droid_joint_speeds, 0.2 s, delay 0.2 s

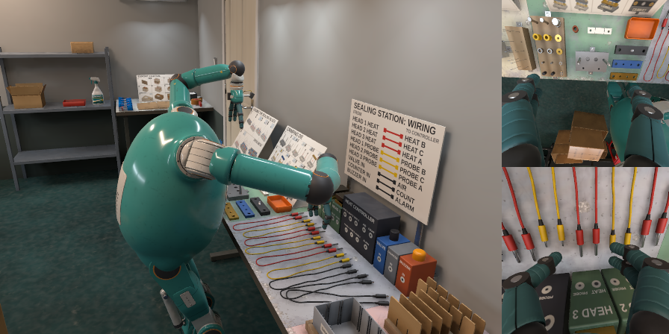R joints 78 50 -67 96 83 -82 -29, 483 -130 62, 0 10 -100, 0 100 10, 70, tips 0 -44 144, 12 43 145, -12 43 145. L joints 94 109 -53 124 -59 103 -46, 299 360 338, 0 0 -100, 0 -100 0, 126, tips 0 75 145, 12 -74 147, -12 -74 147. Torso joints 469. Base. Camera -164 -1268 733, 29 89 -34, 95 -31 1

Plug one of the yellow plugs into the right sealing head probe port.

[-0.14, -0.11, -0.07, -0.12, -0.15, 0.14, -0.05, 0.45, 0.000, 0.000, 0.000, 0.000, 0.000, 0.000, 0.000, 0.000, 0.000, 0.00, 0.00, 0.00, 0.00, 0.00, 0.00, 0.00, 0.00, 0.000, 0.000, 0.000, 0.000, 0.000, 0.000, 0.000, 0.000, 0.000, 0.000, 0.000, 0.000, 0.00]
